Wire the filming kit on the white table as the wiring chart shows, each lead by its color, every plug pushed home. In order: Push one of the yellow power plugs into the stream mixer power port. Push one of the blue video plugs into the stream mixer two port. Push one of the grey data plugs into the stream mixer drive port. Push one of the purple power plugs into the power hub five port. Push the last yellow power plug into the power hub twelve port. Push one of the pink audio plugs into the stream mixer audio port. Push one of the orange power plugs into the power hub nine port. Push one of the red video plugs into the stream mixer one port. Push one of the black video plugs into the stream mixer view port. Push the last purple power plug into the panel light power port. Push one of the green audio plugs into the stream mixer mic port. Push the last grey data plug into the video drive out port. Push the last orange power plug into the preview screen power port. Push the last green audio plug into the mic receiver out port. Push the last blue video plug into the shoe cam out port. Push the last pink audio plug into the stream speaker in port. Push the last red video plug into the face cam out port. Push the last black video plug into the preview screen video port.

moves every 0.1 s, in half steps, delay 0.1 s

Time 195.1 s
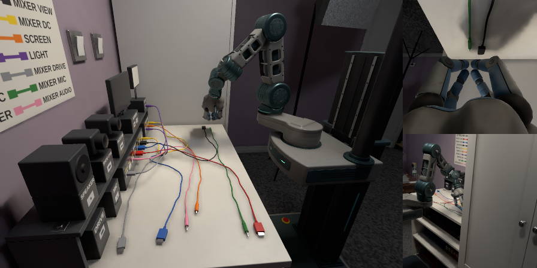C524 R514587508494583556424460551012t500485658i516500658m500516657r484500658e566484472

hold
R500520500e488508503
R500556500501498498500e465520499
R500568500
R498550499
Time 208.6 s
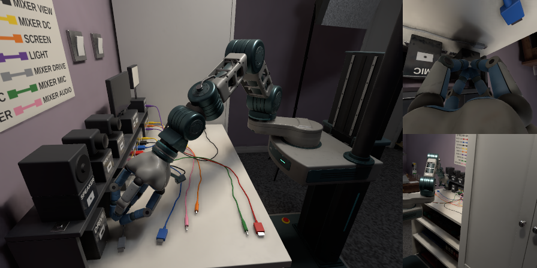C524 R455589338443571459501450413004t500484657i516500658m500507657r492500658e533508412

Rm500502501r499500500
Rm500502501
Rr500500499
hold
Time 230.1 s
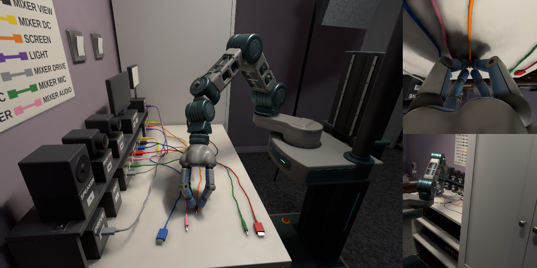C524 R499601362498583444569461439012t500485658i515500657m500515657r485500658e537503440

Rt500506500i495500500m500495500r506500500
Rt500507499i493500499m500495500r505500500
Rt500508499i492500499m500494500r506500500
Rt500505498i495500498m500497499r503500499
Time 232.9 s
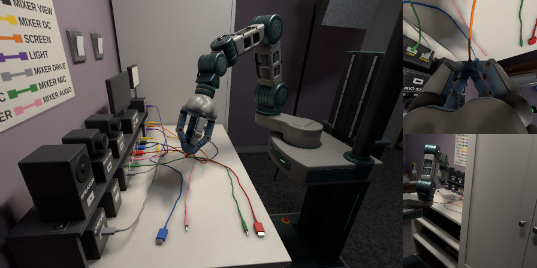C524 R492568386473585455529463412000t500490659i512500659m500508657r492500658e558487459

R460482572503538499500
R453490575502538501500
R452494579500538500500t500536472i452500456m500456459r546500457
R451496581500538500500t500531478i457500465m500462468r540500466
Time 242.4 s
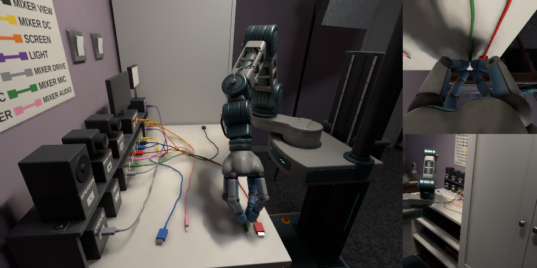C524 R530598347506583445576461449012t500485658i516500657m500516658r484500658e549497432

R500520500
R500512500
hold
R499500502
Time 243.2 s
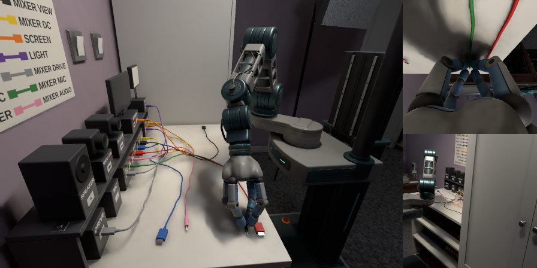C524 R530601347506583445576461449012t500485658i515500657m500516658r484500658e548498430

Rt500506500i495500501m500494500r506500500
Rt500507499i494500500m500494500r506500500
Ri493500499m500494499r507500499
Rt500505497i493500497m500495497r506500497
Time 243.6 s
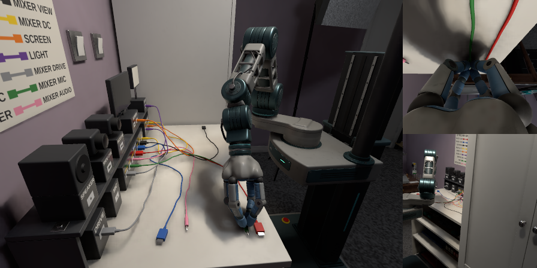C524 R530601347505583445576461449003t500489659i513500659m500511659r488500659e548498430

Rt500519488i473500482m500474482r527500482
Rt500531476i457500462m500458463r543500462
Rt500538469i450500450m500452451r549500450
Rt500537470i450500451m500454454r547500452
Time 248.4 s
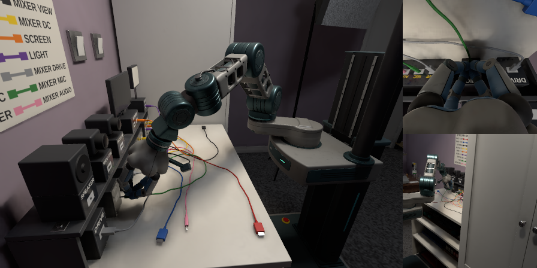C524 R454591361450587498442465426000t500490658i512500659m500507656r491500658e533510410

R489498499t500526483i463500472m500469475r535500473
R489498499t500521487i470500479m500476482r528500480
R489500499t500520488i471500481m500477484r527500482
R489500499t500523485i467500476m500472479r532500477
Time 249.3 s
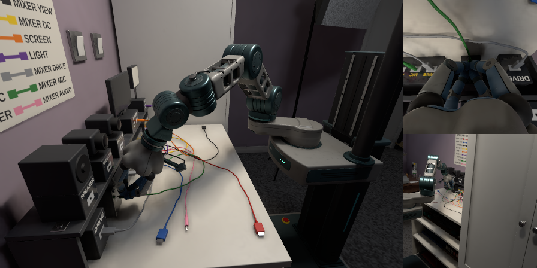C524 R451591361450587498442465426000t500490658i512500659m500507656r490500658e531511409

R496498500t500537470m500456455
R491498500
R487498500
R484498501
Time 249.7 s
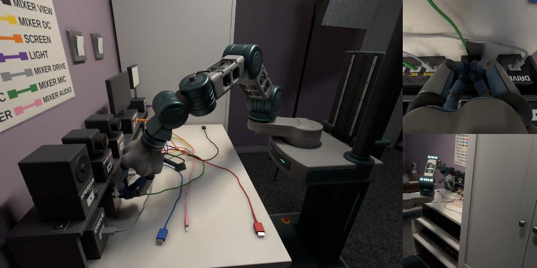C524 R451591361450587498442465426000t500490658i512500659m500506656r491500658e530511409

R482498500
R479498501
R477498502
R477498502
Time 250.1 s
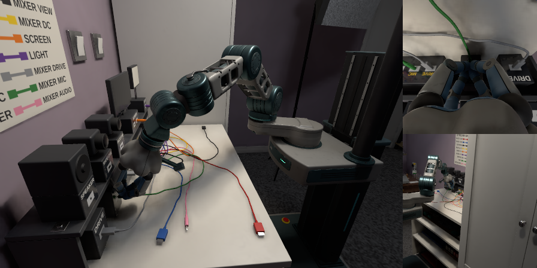C524 R450591360451587498442466426000t500490658i512500659m500506656r491500658e529512408

R479496501
hold
R484498501
R496500500
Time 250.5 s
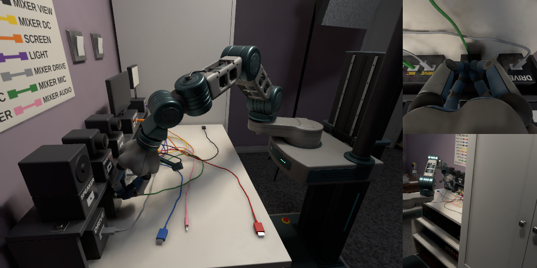C524 R449591360452588498442466425000t500490658i512500659m500506656r491500658e529512408

R501500498
hold
hold
Rt500521485i466500474
Rt500487499i505500500
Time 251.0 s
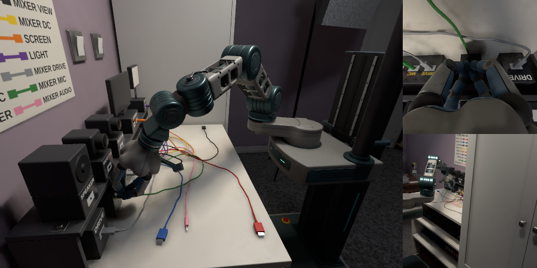C524 R449591360450587498442465426000t500490658i512500659m500506656r491500658e530512408

R498500499t500487498i507500500
R499500502t500487497
Rt500497501i501500500
Rt500504502i498500499
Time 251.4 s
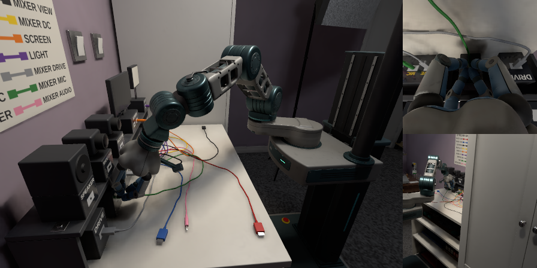C524 R449591360450587497443465426008t500478656i518500659m500505655r491500658e530512408

Rt500506502
Rt500505500
Rt500503500
hold
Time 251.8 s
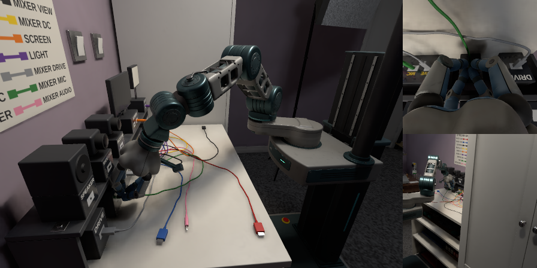C524 R449591360450587497443465426003t500483657i517500658m500505655r491500658e530512408

hold
hold
R513486501
R527472504500498500500
R549464503502492501500
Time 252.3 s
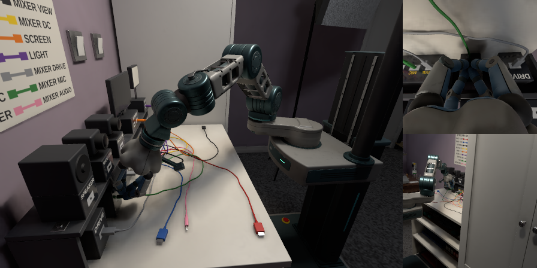C524 R451589360450586497443464426002t500484658i517500658m500505655r491500658e530511409

R562466500503482504500
R550478497504472506500
R529490494503466508500
R516500490503464508500
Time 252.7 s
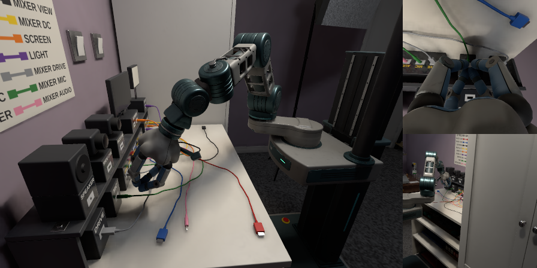C524 R461583360447585491456464418002t500484658i517500658m500505655r491500658e538503415

R517500488503464508500
R517498488503462508500e511498532
R515498492502462510500e510496531
R515498492502462510500e507496528
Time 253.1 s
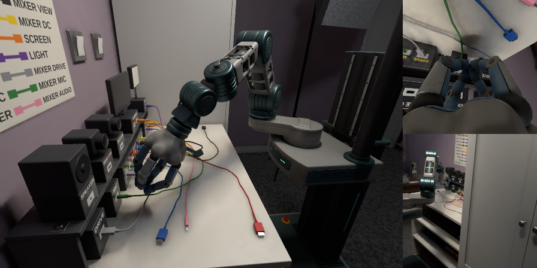C524 R464583357446582478483464408002t500484658i517500658m500505655r491500658e541501421

R516498490503462508500
R515498492503464508500
R515500492502464510500
R516500490504462511500
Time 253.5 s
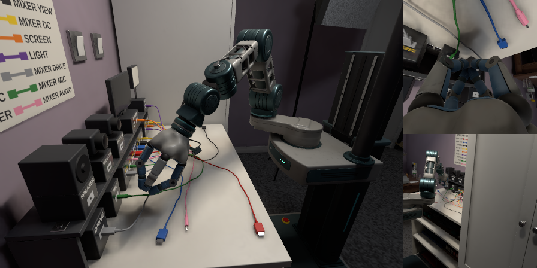C524 R468582355448578466511466407002t500484658i517500658m500505655r491500658e542500427

R516500490505462509500
R513498491503462508500
R513498491503462508500
R515498492502464510500
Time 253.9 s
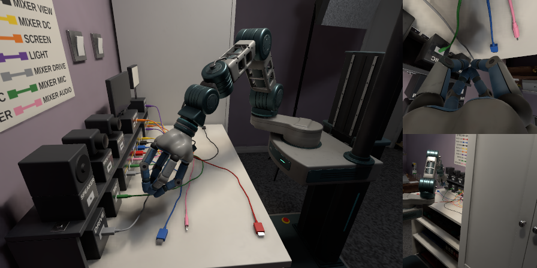C524 R471582352454576454538470413002t500484658i517500658m500505655r491500658e542499431

R513498491502464510500
R514498489503462508500
R513498491503462508500
R513498491502462510500
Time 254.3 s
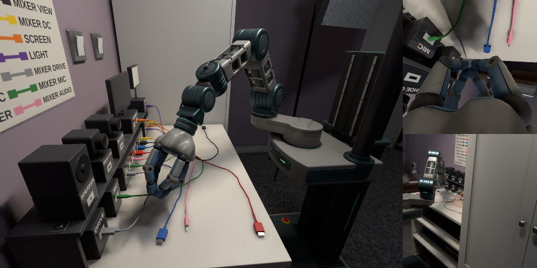C524 R475582350463574444563476426002t500484658i517500658m500505655r491500658e541499434

R513498491502462510500
R514500489503462508500
R514500489505464509500
R516498490505464509500
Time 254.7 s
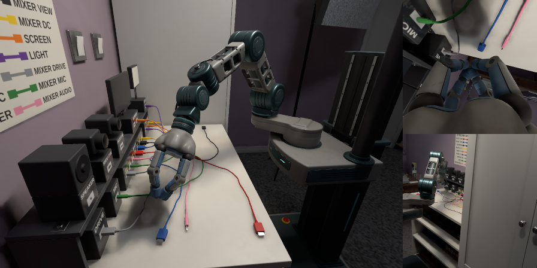C524 R478582348474574437582483446002t500484658i517500658m500505655r491500658e538501436

R516498490502462510500
R514500489502462510500
R512504488503464508500
R510518483503468508500
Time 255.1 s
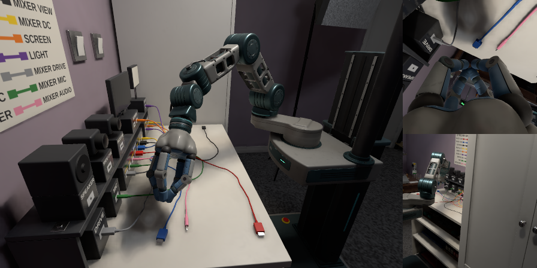C524 R481581345486574434595491470002t500484658i517500658m500505655r491500658e534503435

R508534479502474505500
R505528485501486503500
hold
hold
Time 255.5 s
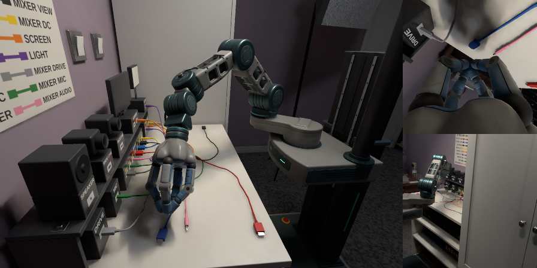C524 R483587342494574433599494485002t500484658i517500658m500505655r491500658e529507432

hold
hold
Rt500483500i489500497m500498499r509500494
Rm500504502r504500497
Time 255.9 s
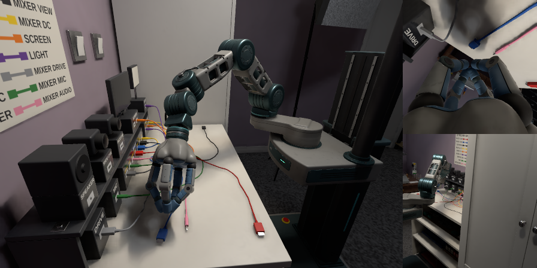C524 R483586342494574433599494484003t500484658i517500658m500506655r490500658e529507432

Ri490500497
hold
Rt500499500
hold
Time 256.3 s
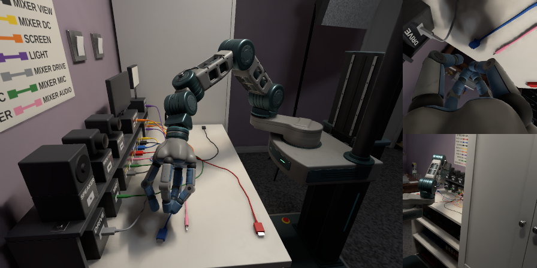C524 R483586342494574433599494484027t500467658i509500657m500513659r491500657e529507432

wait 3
R501538498500506500500
R502572496500510500500e499530488
R504566497
R502536501500504500500
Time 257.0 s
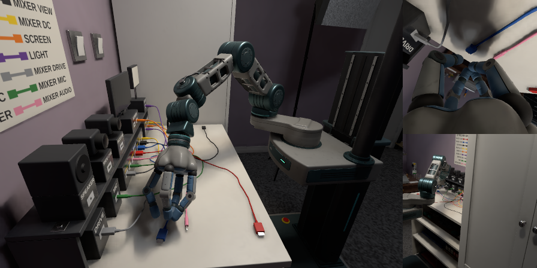C524 R483594341492574434598494481027t500467658i509500657m500513659r491500657e529510431

R502522501
R501520498
R500514500
hold
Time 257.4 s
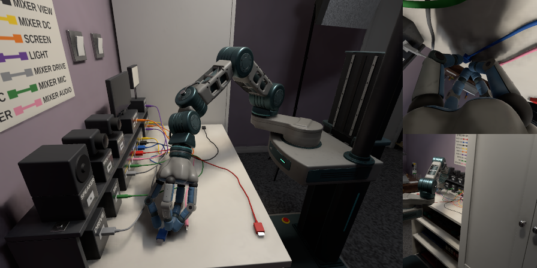C524 R483600341490574434598494479027t500467658i509500657m500513659r491500657e528513429

hold
hold
Rt500502500i501500501m500495499r499500501
Rt500505500i497500501m500492499r503500501
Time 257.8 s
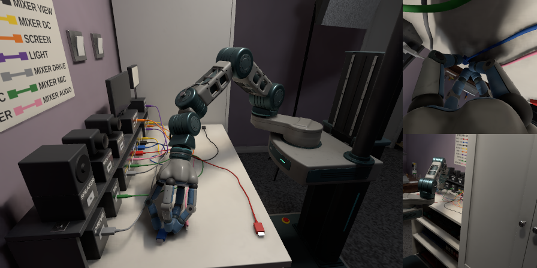C524 R483601341490574434598494479027t500467658i509500657m500513659r491500657e528513429

Rt500505500m500492498
Rt500506500i496500500r504500500
Rt500506500
Rt500506500
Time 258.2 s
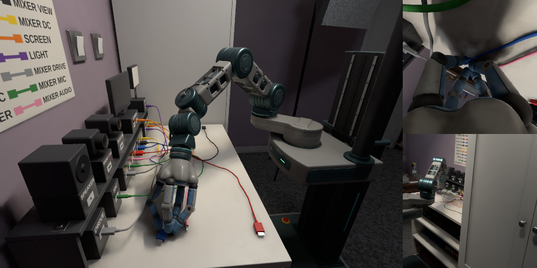C524 R483601341490574434598494479021t500472658i509500659m500513661r491500659e528513429

Rt500501499
Rt500515493i476500485m500472483r523500485
Rt500528483i459500466m500455463r541500466
Rt500537475i450500448m500446445r549500449
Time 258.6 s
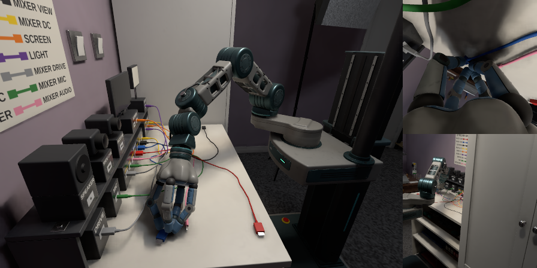C524 R483601341490574434598494479018t500474658i508500659m500512660r492500658e528513429

Rt500535477i452500452m500448450r546500454
Rt500530482i457500462m500454460r540500464
Rt500525486i463500471m500460469r534500473
R500494500t500520490i470500479m500467477r527500481
R500484500t500519491i472500480m500468478r526500482
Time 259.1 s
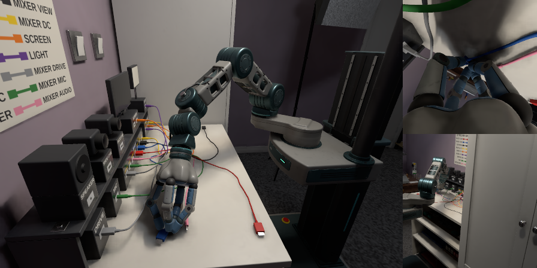C524 R483601341490574434598494479017t500475658i508500659m500511660r495500657e528513429

R500466500
R500458500
R500470500
R500488500
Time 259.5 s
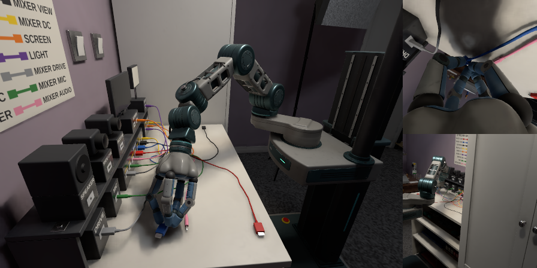C524 R483595341490574434598494479017t500475658i508500659m500511660r494500658e529510430

hold
hold
hold
R496474503500510500500
